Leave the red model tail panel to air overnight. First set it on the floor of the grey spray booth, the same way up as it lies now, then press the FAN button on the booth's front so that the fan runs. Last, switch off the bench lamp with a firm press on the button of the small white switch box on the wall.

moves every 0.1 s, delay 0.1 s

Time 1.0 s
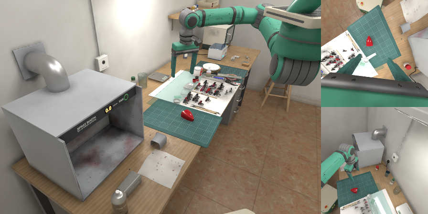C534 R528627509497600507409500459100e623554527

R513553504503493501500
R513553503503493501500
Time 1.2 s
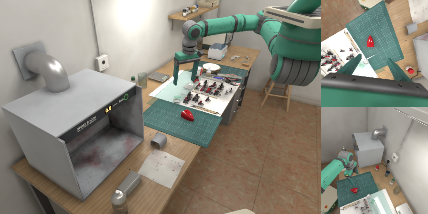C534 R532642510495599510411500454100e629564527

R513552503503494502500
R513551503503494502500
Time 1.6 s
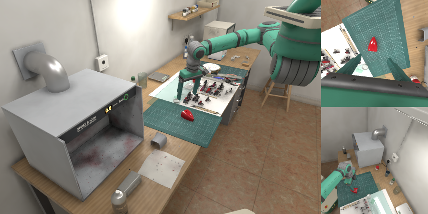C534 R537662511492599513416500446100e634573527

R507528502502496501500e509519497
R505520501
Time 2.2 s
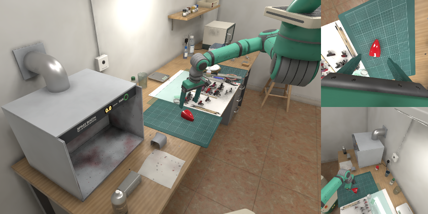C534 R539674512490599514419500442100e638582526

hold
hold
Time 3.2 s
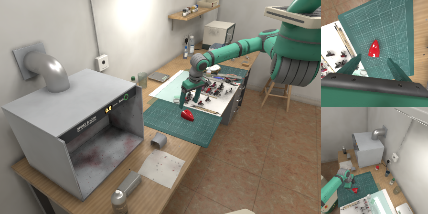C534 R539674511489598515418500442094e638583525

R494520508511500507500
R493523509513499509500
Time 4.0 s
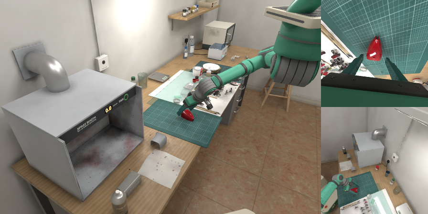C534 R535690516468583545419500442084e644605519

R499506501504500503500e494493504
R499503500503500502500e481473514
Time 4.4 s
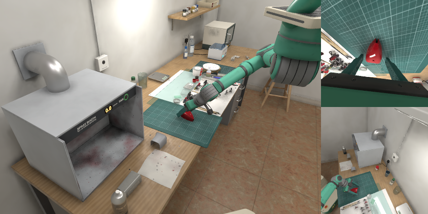C534 R535692516465580549419500442084e640599522

hold
hold
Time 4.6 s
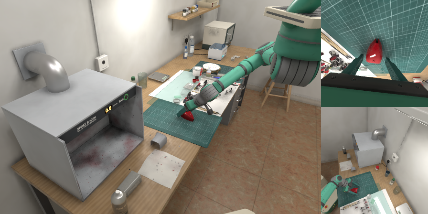C534 R535692516465580549419500442084e639598522

hold
hold
R500500501
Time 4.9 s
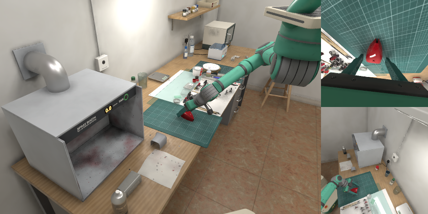C534 R535692516465580549419500442084e639598522

R500500501
hold
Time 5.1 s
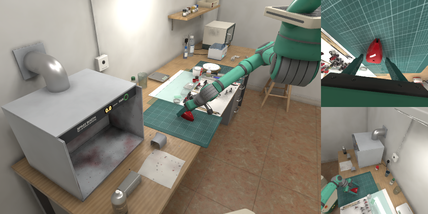C534 R535692517465580549419500442084e639598523

hold
R500500500500500500472
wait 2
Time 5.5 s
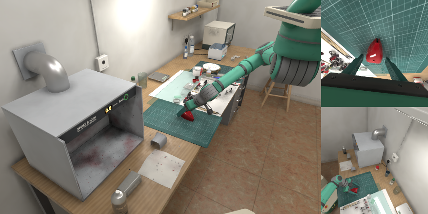C534 R535692517465580549419500442069e639598523

hold
R500500500500500500497
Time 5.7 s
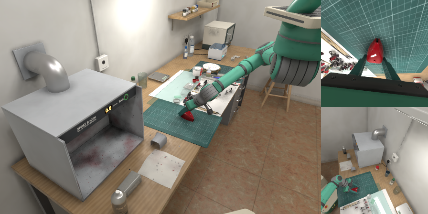C534 R535692517465580549419500442057e639598523

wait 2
R498493497
R496484493
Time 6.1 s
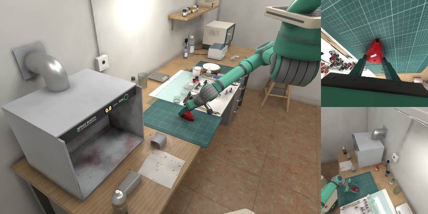C534 R535691516465580549419500442057e639598523

R492471487
R487462481
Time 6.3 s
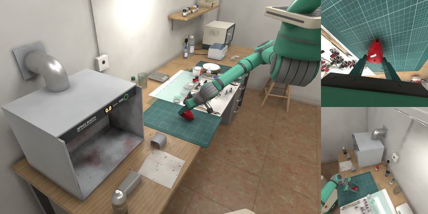C534 R533685514465580549419500442057e637595524

R481464472500499500500
R477471465
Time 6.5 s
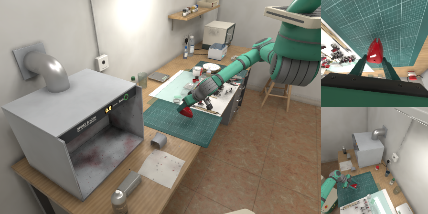C534 R529677508465580549419500441057e631593526

R473482459
R471492455500499500500
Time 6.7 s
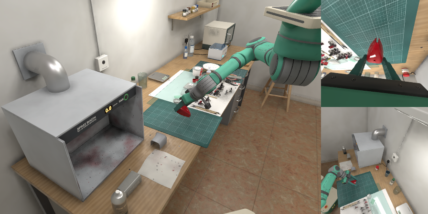C534 R524673499465580549419500441057e620595527

R470497454
R470498455e433514493
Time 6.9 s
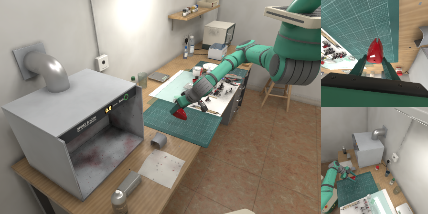C534 R517672489464580548420500440057e607600526

R470498454500499500500e423493492
R470498454e416475488
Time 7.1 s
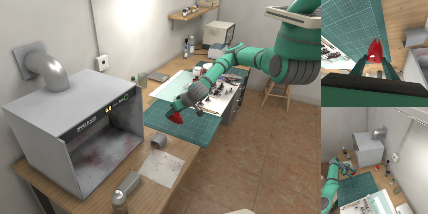C534 R511672479464580548420500440057e590599524

R469499455500498500500e415466481
R468500456499497500500e419463474
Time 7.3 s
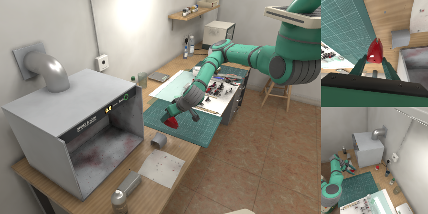C534 R506672472464580548420500440057e581596522

R466499457499496500500e431471470
R464499458500495500500
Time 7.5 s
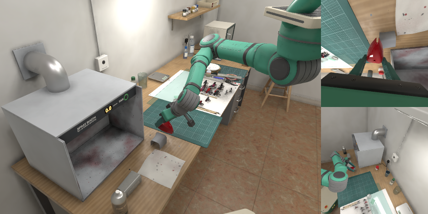C534 R497672460462580547422500437057e556586513

R462501460500493500500
R460502461499492500500
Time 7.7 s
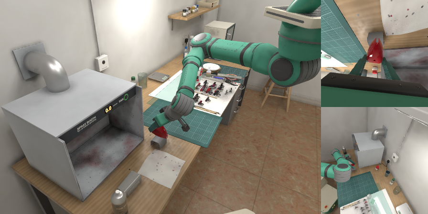C534 R489672451460579546425500434057e546586507

R458502463499490500500
R457502464499489500500
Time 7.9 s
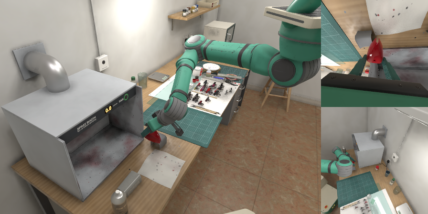C534 R480673443457580542430500429057e539586501

R456503466500488500500e476501477
R456504469500488500500
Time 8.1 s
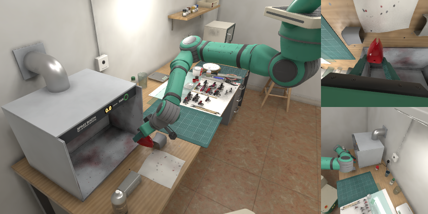C534 R473673437455580540434500425057e536586498

R461503473499489501500
R467502478499490501500
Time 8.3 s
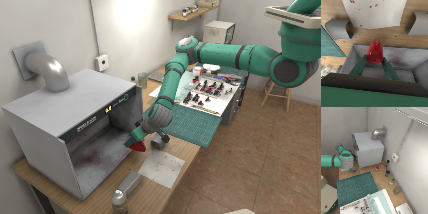C534 R462674429451580535442501418057e529586491

R476502484500492501500
R483501489500494500500
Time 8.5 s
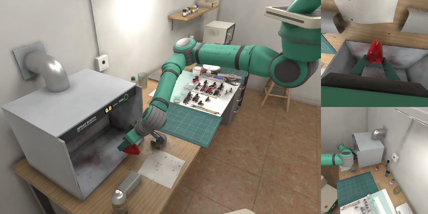C534 R456675425449580532447500415057e526586488

R491500495
hold
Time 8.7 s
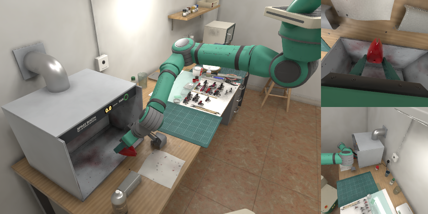C534 R454675424448580531450501414057e526586487

hold
hold
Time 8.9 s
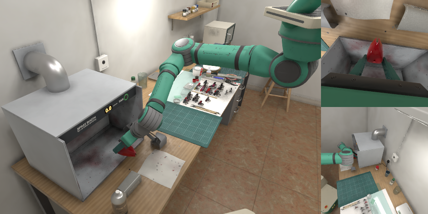C534 R454675424448580531450500414057e526586487

hold
R492502503
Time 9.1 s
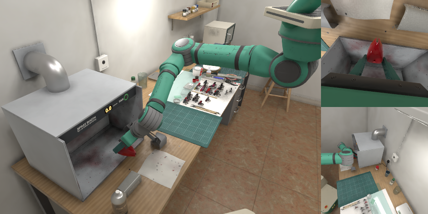C534 R454675424448580530450500414057e526586487

R481506507
R471510512
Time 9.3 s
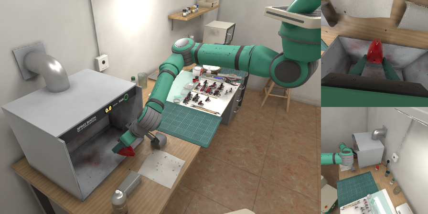C534 R450676426448580531450500414057e525586486

R466512515
R467513515
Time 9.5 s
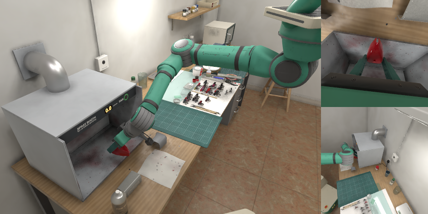C534 R443679429448580531450501414057e525587485

R471515512
R478516509
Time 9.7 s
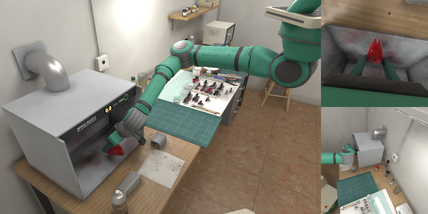C534 R436682431448580531449501414057e524588484

R484517507
R489515506
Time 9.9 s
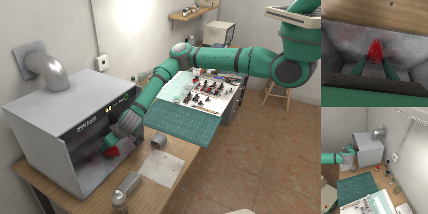C534 R433686433448580531450501414057e523591482

R493513504
R497508502
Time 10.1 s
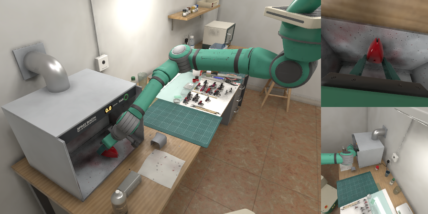C534 R431689434448580531449500414057e523592481

R498505501
hold
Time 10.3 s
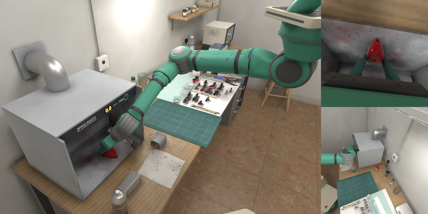C534 R430690434448580531450500414057e523593481

hold
hold
R501501500500500500526
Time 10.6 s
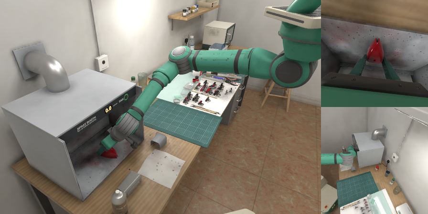C534 R430690434448580530450500414057e523593481

R501500500
R501498500
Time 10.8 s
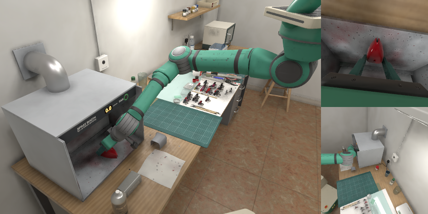C534 R430690434448580530450500414072e523593481

R501497499e502502502
hold
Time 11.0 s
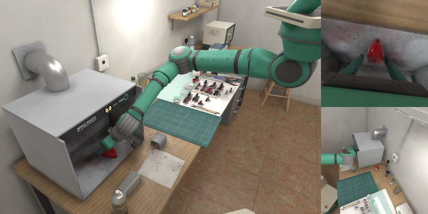C534 R431690434448580531450500414083e523593481

R501499500
R500500499
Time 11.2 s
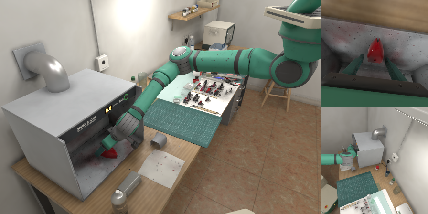C534 R431689434448580531450500414083e524594482

R500500499
hold
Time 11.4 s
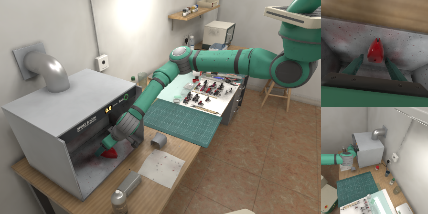C534 R431689434448580530450500414083e523594481

hold
hold
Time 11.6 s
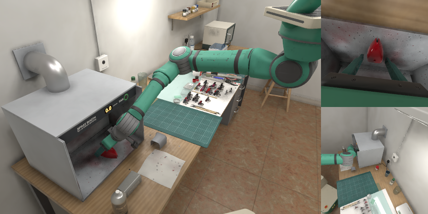C534 R431689434448580530450500413083e523594481

R501499501
hold
hold
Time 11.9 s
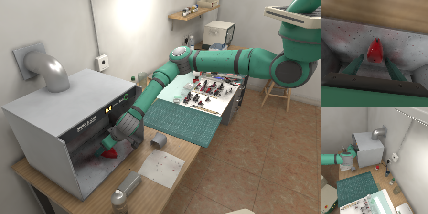C534 R431689434448580530450500414083e523593482

hold
R505493498
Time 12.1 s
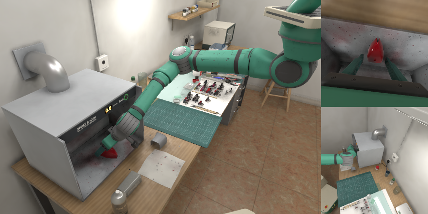C534 R431689434448580530450500414083e523593482

R510484495
R517473492
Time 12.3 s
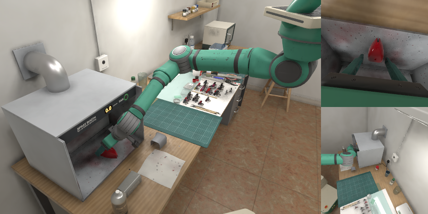C534 R433686433448580530450500414083e524591483

R523465488
R528461493500501501500
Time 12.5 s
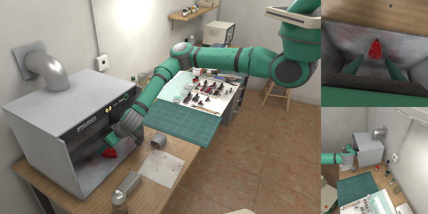C534 R438679430448580530450500413083e524587485

R531460499501501501500
R533460505501500501500
